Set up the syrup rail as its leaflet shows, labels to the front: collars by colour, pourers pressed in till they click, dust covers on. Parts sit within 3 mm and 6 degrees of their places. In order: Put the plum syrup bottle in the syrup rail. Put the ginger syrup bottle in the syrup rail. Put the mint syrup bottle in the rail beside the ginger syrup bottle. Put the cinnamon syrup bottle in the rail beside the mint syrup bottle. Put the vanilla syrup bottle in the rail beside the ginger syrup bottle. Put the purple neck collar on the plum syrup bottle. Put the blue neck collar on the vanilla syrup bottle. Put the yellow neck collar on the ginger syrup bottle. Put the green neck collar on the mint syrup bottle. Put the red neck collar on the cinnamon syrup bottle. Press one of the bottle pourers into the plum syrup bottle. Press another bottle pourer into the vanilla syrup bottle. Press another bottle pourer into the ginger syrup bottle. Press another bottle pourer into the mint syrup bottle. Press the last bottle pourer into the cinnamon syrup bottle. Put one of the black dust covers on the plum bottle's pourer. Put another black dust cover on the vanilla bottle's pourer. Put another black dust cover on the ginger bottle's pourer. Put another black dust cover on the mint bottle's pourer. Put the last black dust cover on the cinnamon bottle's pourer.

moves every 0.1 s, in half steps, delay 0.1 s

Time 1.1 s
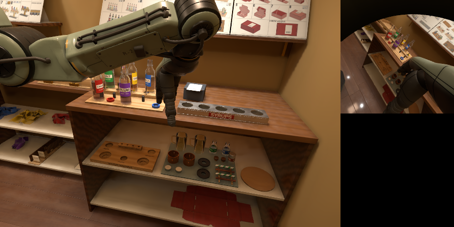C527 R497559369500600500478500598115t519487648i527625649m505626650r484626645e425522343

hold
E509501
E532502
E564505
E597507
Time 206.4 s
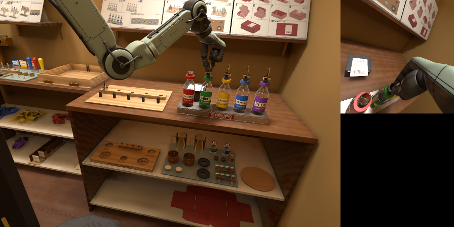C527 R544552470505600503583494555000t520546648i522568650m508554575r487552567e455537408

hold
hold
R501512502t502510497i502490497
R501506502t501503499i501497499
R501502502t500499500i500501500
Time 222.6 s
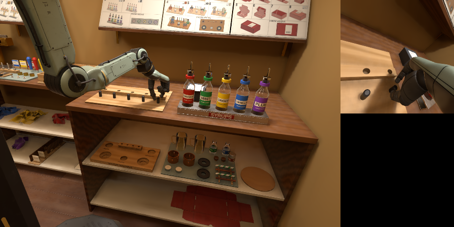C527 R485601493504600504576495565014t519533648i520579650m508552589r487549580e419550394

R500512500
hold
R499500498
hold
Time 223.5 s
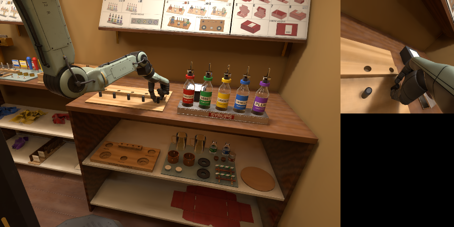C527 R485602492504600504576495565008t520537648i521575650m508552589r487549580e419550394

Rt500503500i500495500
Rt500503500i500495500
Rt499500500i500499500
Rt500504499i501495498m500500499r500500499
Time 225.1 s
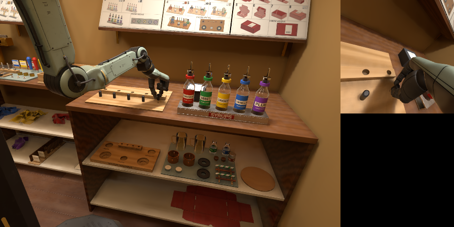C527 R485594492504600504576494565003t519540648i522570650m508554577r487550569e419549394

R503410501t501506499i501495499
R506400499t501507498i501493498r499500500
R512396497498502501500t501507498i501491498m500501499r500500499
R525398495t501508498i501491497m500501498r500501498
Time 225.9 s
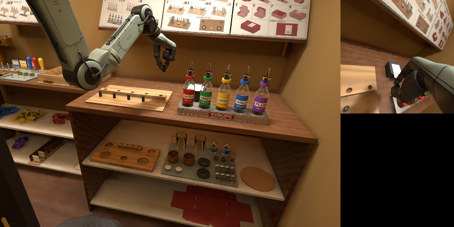C527 R495553490504600504578494563003t520540649i521569650m508554576r486552568e432545409

R588446476500506500500t501508497i501492497m500500499
R593458473499508498500t501507498i501493498r500500499
R596468474499508498500t501508498i501492498
R598478473500508500500t501509497i501491497
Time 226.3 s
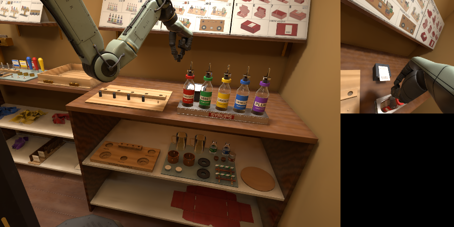C527 R515542484504600503581495559003t520540648i521570650m508554576r486552567e445539414

R599484472500508500500
R601484471499508498500t501509498
R601484471501508497500
R601486471501508497500
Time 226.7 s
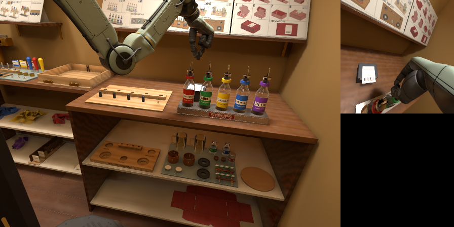C527 R534538479504600502584496555003t520540648i522569650m508554575r487552567e455534416

R599486472501508497500
R600484474501508497500
R600484474501510497500
R599486472501510497500
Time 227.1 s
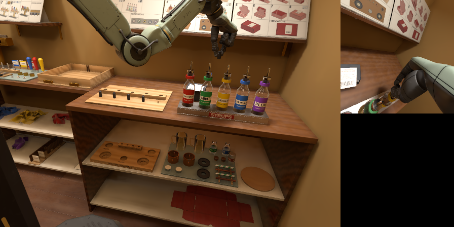C527 R560535472504600502587496549003t520540649i522569650m508554575r487552567e472524416

R599488472501508497500
R599488472501508497500
R600490474501508497500
R599496475501508497500
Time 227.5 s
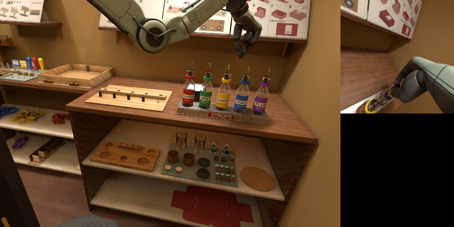C527 R582532465504600502590496543003t520540649i522569650m508554575r487552567e486511415

R594502475501508497500
R582512478501508497500
R568522481501506497500
R545526490
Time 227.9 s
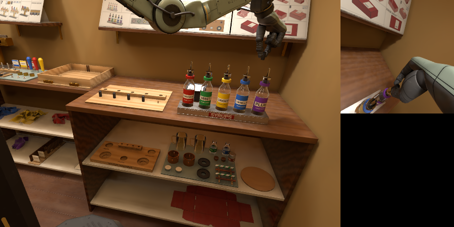C527 R602534459503600502592496538003t520540649i522569650m508554575r487552567e497496413

R523526496500502496500
R507518500
Rt502508498i501493498
Rt501505499i500497499
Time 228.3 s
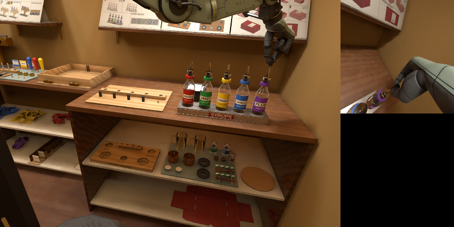C527 R607538458504600502593495537003t520540649i522569650m508554575r487552567e498494413

Rt501504499i500498499m500499502r500499502
Rm500499503r500499503
Ri501496499m500499504r500499503
Rr500499502
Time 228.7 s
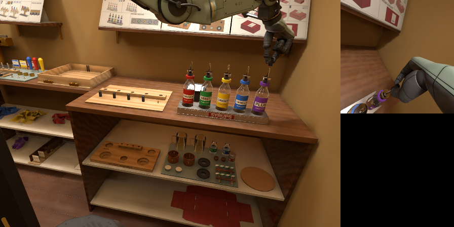C527 R607538458505600502593495537003t520540649i521571650m508553578r487551569e498495413

hold
hold
R498504501
R498508501
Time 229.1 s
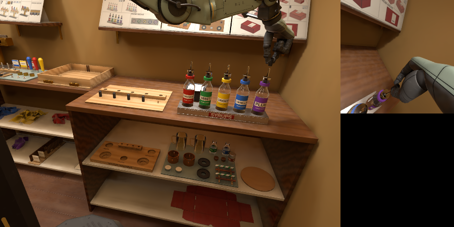C527 R607538458505600502593495537003t520540648i522571650m508553580r487550571e498495413

R498510501
R498512501
R500512500
R500510500
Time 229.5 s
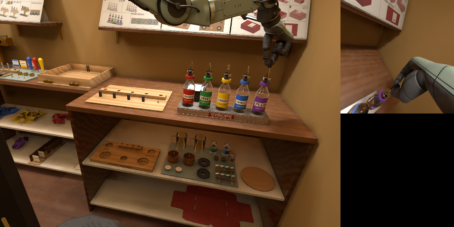C527 R607541459505600502593495537003t520540648i522571650m508553580r487550571e497495413

R500508500
R500510500
R500510500
R500510500
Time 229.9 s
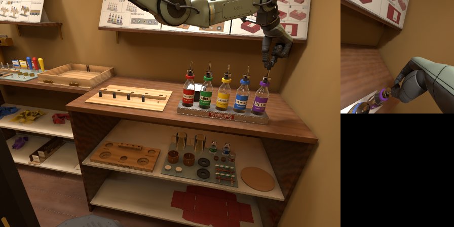C527 R607543459505600502593495537003t520540648i522571650m508553580r487550571e497496413

R500510500
R498510501
R498510501
R499510503
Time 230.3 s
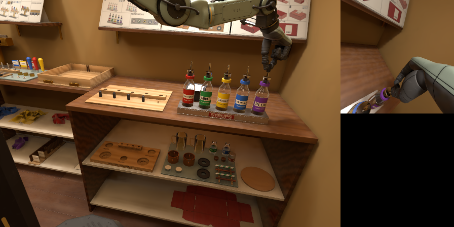C527 R607545459505600502593495537002t520540648i522571650m508553580r487550571e497496413

R501510502
R500510500
R500506500
hold
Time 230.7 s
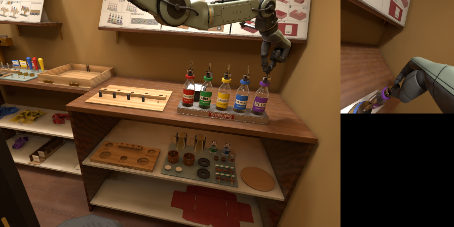C527 R607547459505600502593495537002t520540648i522571650m508553580r487550571e497496413

hold
Rt500503499i500496499m500500501r500500501
Rt500501500i500498500
Rt500499500i500501500m500500499r500500499
Rm500500499r500500499
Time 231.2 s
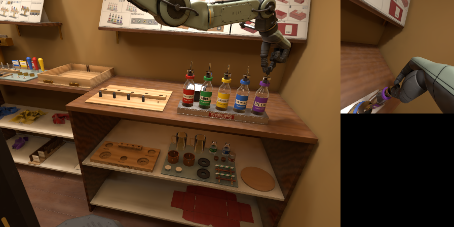C527 R607547459505600502593495537003t520539649i522571651m508553580r487550571e497496413

Rt500499500i500501500
Ri500501500
Rt501498500i500503500
Rt501497500i500503500
Rt500498500i499504500m500499503r500499504
Rm500499506r500499506
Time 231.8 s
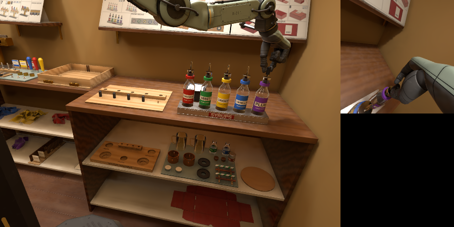C527 R607547459505600502593495537008t520536649i522575650m508553580r487550571e497496413

Rt499500500m500500506r500499507
Rm500500506r500499505
Rm500500503
Rm500500503r500500502
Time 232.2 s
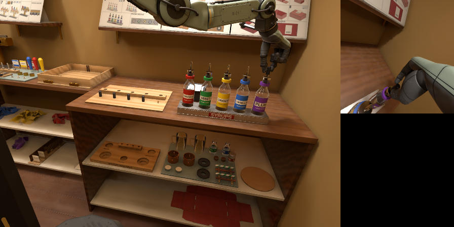C527 R607547459505600502593495537009t520536649i521576650m508552588r487548579e497496413

hold
Rt500499500
R500488500t500497500i500503500
R500474500
R496460500i499502500
R488454503
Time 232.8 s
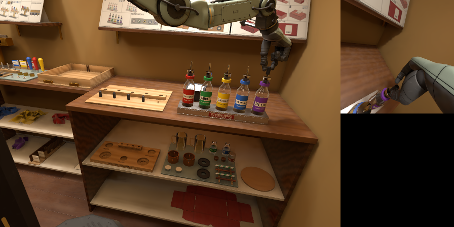C527 R607544459505600502593495537013t519534649i521579650m508552589r487548580e497496413

R470456508
R448464514
R432474519
R418484522501498502500
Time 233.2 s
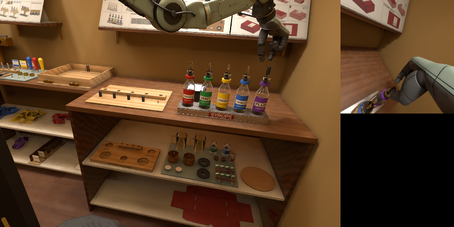C527 R598534461506600502593494537013t519533649i520579650m508552589r487548580e491505414

R409492523
R404500526499498503500
R401504528
R399508529
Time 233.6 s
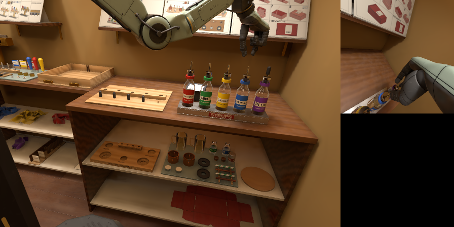C527 R578533466506600503592493538013t519533649i520579650m508552589r487548580e478518416

R400510526498498504500
R400512526
R400512526499498503500
R401512528
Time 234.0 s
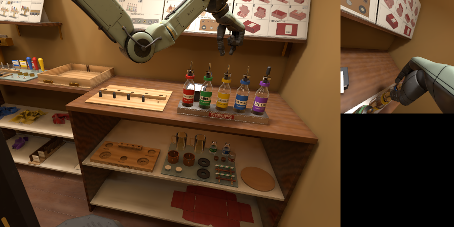C527 R559534471506600502592494538013t519533649i520579650m508552589r487548580e468526417

R401510528499498503500
R401510528
R400510526499498503500
R400510526
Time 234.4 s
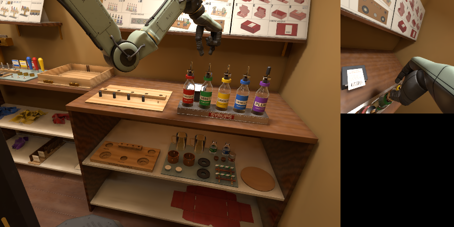C527 R534536478506600503592494539013t519533649i520579650m508552589r487548580e452535417

R400512526499498503500
R401512528498496501500
R401510528
R401510528499498503500
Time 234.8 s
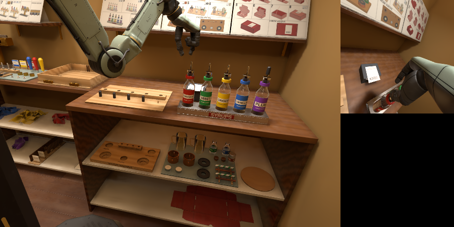C527 R512538484506600503591493541013t519533649i520579650m508552589r487548580e440540417

R400512526
R401518525
R404526526499498503500
R408538526
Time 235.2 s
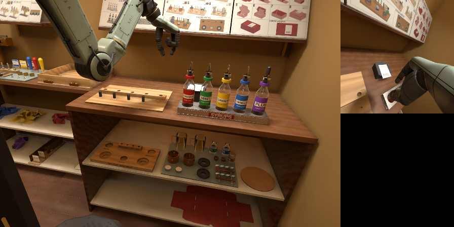C527 R493541489506600503591494541013t519533649i520579650m508552589r487548580e432543416

R414550523498498501500
R424562521
R436574517501498502500
R452586512
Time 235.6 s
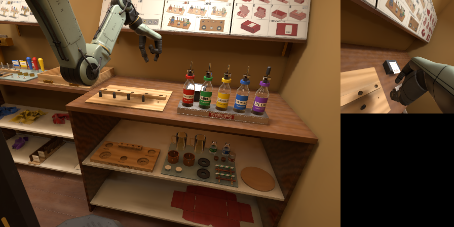C527 R472553494505600502590494542013t520533649i520579650m508552589r487548580e420547408

R464594510
R476600507
R488600503
R496598500
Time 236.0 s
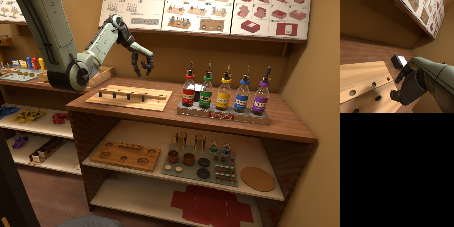C527 R464575496505600502590495543013t520533649i520579650m508552589r487548580e416549399

R500590500
R502574499
R502556499
R502546499
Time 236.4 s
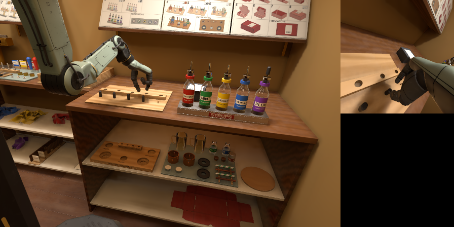C527 R464593496504600502590495543013t520533649i520579650m508552589r487548580e415550395

R502542499
R502534499
R500524500
R500512500
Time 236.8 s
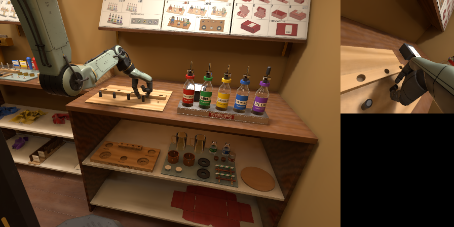C527 R464601496504600502590495543013t520533649i520579650m508552589r487548580e415550395

R500504500
hold
hold
Rt500503500i501496500
Rt500505500i501493500
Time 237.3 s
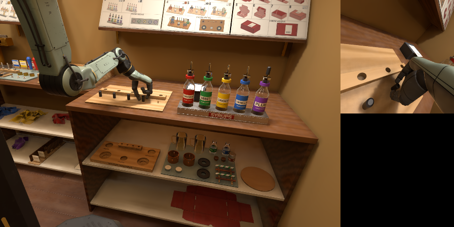C527 R464602496505600502590495543013t520533649i520579650m508552589r487548580e415550395

Rt500505500
Rt500505500i501493500
Rt500504500i501494500
Rt500504500
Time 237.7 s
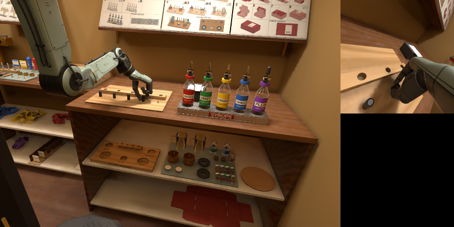C527 R464602496505600502590495543004t520539649i521571651m508552589r487548580e415550395

Rt500503499i500496498
Rt501507498i501492497m500500497r500500497
Rt501510497i502489496m500500496r500500496
hold
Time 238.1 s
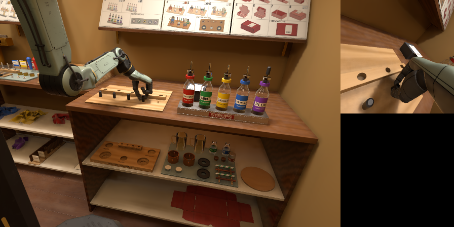C527 R464602496505600502590495543003t520539649i522569650m508552588r487548578e415550395

Rt501511497m500500496r500500497
Rm500500496r500500497
Rm500500496r500500497
Ri501489497m500500496r500501497
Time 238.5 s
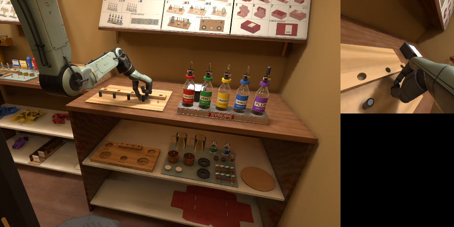C527 R464602496505600502590495543002t519540649i522569650m508552582r487549574e415550395

Rm500500496r500501497
R500496500
R500484500t502511497m500501497r500501497
R502470499
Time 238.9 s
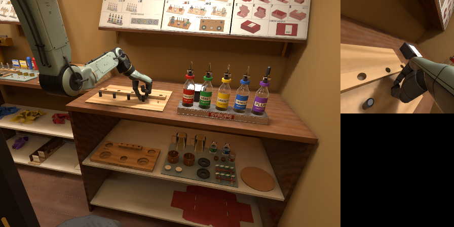C527 R464602496505600502590495543002t519540649i522569651m508552578r487549571e415550395

R506458499
R516452500m500501499r500501498
R543448498
R571446495
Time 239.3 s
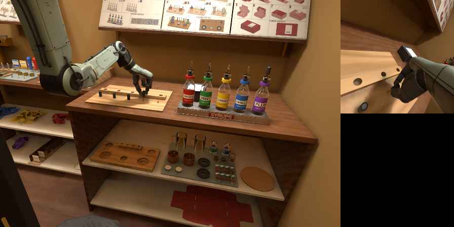C527 R467592496505600503590495543003t519540649i522569651m508554576r487551568e416549396

R588448495
R594452494
R595454493
R597456492
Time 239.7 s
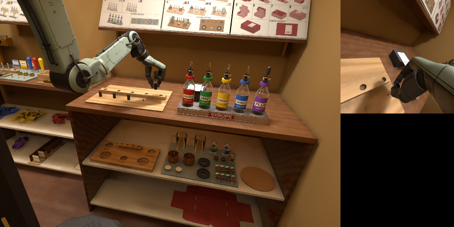C527 R487581495504600502590495543003t519540649i522569651m508554576r487551567e423548403

R597458492
R597458492499502498500
R596458490
R595458488
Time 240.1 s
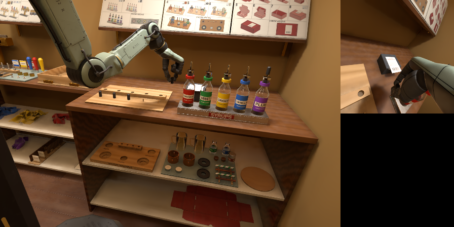C527 R508571493504600502590495543003t519540649i522569651m508554576r487551567e434544411

R595458484
R596454481
R594452478
R591454477
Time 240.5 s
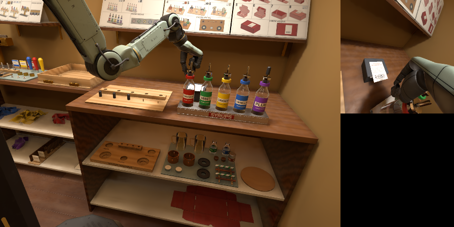C527 R530562489504600502590495543003t519540649i522569651m508554576r487551567e447538416

R590454472
R588450469
R585450464
R583450460
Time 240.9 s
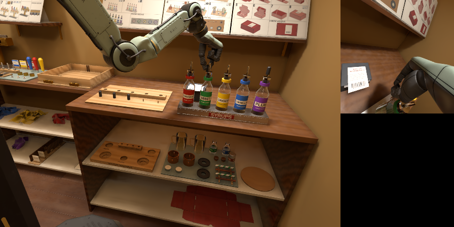C527 R550551483504600502590495543003t519540649i522569651m508554576r487551567e461530418

R583450456
R581450452
R583452451502502499500
R581458452
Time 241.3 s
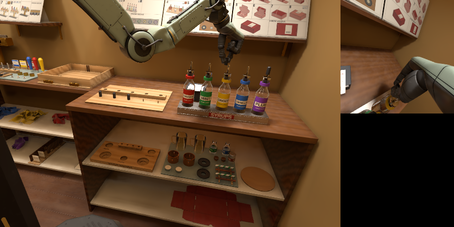C527 R569540473504600502590495542003t519540649i522569651m508554576r487551567e475521417

R577476453
R566494459
R543510475t503511497i501490497r500501500
R517518490
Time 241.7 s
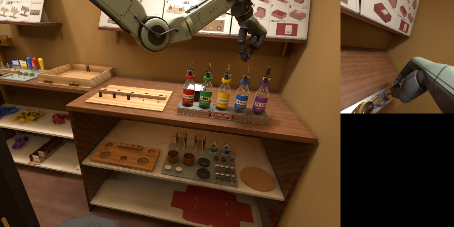C527 R585536463504600503591495542003t519540649i522569651m508554576r487551567e484513413

R502514499
hold
R498502501499500498500
hold
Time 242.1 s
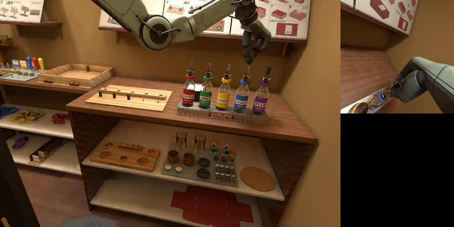C527 R586538463505600502591495542003t521540649i521569651m508554576r487552567e484514413

R500500500
hold
hold
hold
R500504500
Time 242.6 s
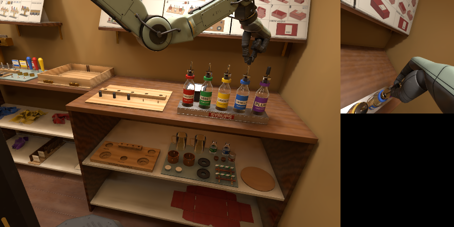C527 R586539463505600502591495542003t521540649i521569651m508554576r487552567e484514413

R502510499
R502512499
R500510500
R500508500
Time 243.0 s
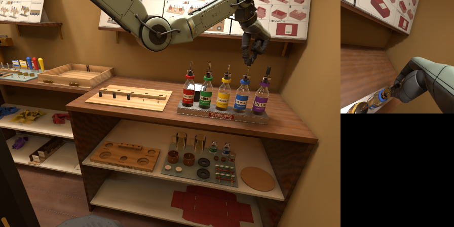C527 R586541463505600502591495542003t521540649i521569651m508554576r487552567e483514413

R500510500
R500510500
R500510500
R500510500
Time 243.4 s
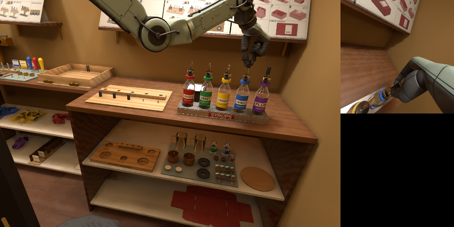C527 R586543463505600502591495542003t521540649i521569651m508554576r487552567e483515413

R498510501
R498510501
R500510500
R502510499
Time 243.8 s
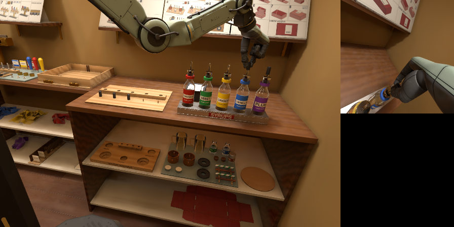C527 R586545463505600502591495542003t521540649i521569651m508554576r487552567e482516412

R502510499t501511497i502489496
R500510500
R498510501
hold
